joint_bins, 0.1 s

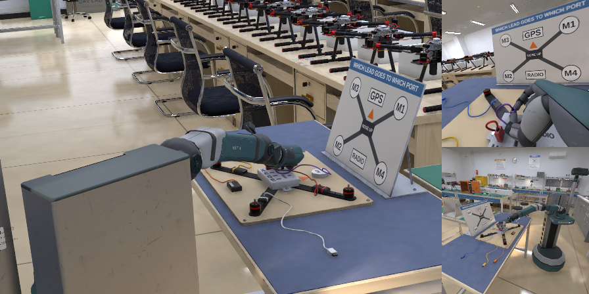R joints 72 72 36 10 64, 366 -834 49, 69 -39 -61, -47 -88 3, 3, tips 18 34 106, 18 58 108, 7 45 63. Torso joints 529. Base. Camera -960 519 705, 73 -62 -30, -66 -75 -6

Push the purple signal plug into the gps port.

128 129 127 128 128 0 128 128 128 128 128 128 128 128 128 128 128 128 128
